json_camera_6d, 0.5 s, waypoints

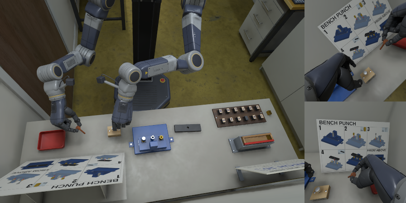R -311 107 793, 46 61 65, -28 79 -55, 5, tips 15 32 124, 16 58 125, 7 46 63, -10 43 56, -22 42 51. L -153 87 827, -22 46 86, 10 -87 49, 29, tips 15 -17 124, 15 -78 125, 6 -44 74, -10 -40 66, -21 -39 59. Base. Camera 900, 7 -47 -88
{"right": {"position": [-0.311, 0.107, 0.793], "rotation": [0.845, -0.074, -0.529, -0.275, 0.788, -0.550], "gripper": 0.005, "thumb": [0.015, 0.032, 0.124], "index": [0.016, 0.058, 0.125], "middle": [0.007, 0.046, 0.063], "ring": [-0.010, 0.043, 0.056], "little": [-0.022, 0.042, 0.051]}, "left": {"position": [-0.153, 0.087, 0.827], "rotation": [-0.970, -0.191, -0.148, 0.096, -0.867, 0.489], "gripper": 0.029, "thumb": [0.015, -0.017, 0.124], "index": [0.015, -0.078, 0.125], "middle": [0.006, -0.044, 0.074], "ring": [-0.010, -0.040, 0.066], "little": [-0.021, -0.039, 0.059]}, "base": [0.000, 0.000, 0.000]}

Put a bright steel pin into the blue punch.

{"right": {"position": [-0.435, 0.114, 0.786], "rotation": [0.688, -0.016, -0.726, -0.492, 0.724, -0.483], "gripper": 0.000, "thumb": [0.017, 0.044, 0.121], "index": [0.018, 0.047, 0.121], "middle": [0.007, 0.046, 0.063], "ring": [-0.010, 0.043, 0.056], "little": [-0.021, 0.042, 0.051]}, "left": {"position": [-0.175, 0.100, 0.847], "rotation": [-0.982, -0.177, -0.070, 0.123, -0.871, 0.475], "gripper": 0.029, "thumb": [0.015, -0.017, 0.125], "index": [0.014, -0.077, 0.125], "middle": [0.006, -0.044, 0.073], "ring": [-0.010, -0.040, 0.066], "little": [-0.022, -0.039, 0.059]}, "base": [0.000, 0.000, 0.000]}
